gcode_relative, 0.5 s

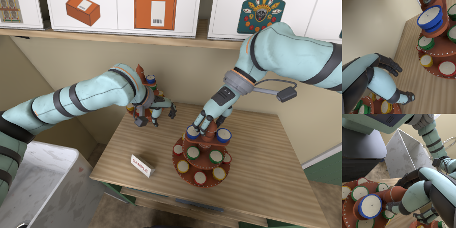R 404 -83 1006, 0 0 -100, -49 87 0, 32, tips 12 17 105, 18 62 106, 3 61 105. L 480 49 944, 0 0 -100, -64 77 0, 49, tips 13 -8 104, 18 -70 105, 4 -70 105. Base. Camera 193 5 1290, 67 5 -74, 6 -100 -1

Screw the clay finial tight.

T1 G91 G1 X-0.1 Y-0.4 Z0.0 A0.0 B0.0 C0.0 S9.4
T1 M100 (thumb) -0.1 6.2 0.0
T1 M100 (index) 0.0 -7.4 -0.1
T1 M100 (middle) 0.2 -5.4 0.3
T2 G91 G1 X-0.1 Y-0.4 Z0.1 A0.0 B0.0 C0.0 S49.3
